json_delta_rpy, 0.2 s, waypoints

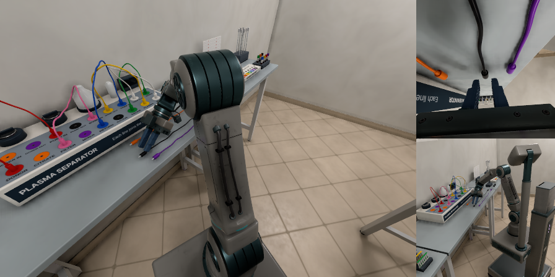R 457 116 34, -32 70 -64, -91 -41 0, 21. Base. Camera -4 110 452, 64 -35 -69, -49 -87 0

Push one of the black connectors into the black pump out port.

{"arm": {"position": {"x": -2.4, "y": 6.0, "z": -15.1}, "rotation": {"roll": -0.1, "pitch": -0.1, "yaw": 0.3}}}
